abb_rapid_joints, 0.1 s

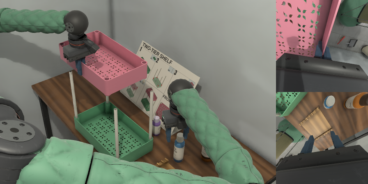R joints 67 40 -83 109 70 -88 3, 699 -109 947, 0 0 -100, 91 -42 0, 55. L joints 55 64 -57 135 80 -101 -24, 546 284 1099, 0 0 -100, -100 -1 0, 3. Torso joints 810. Base. Camera -27 -769 1879, 51 62 -60, 78 -63 0
T_ROB_R: MoveAbsJ [66.5,40.0,-82.9,109.4,69.8,-87.9,3.3], vmax, fine, tool0;
T_ROB_R: g_MoveTo 54.5;
T_ROB_L: MoveAbsJ [55.3,63.9,-57.3,134.9,79.6,-100.9,-23.9], vmax, fine, tool0;
T_ROB_L: g_MoveTo 2.8;
Set_torso [810.4];
Set_base [0.0,0.0,0.0];

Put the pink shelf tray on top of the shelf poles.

T_ROB_R: MoveAbsJ [66.5,40.0,-82.9,109.4,69.8,-88.0,3.4], vmax, fine, tool0;
T_ROB_L: MoveAbsJ [56.6,58.6,-59.5,135.8,78.2,-102.3,-18.9], vmax, fine, tool0;
T_ROB_L: g_MoveTo 0.0;
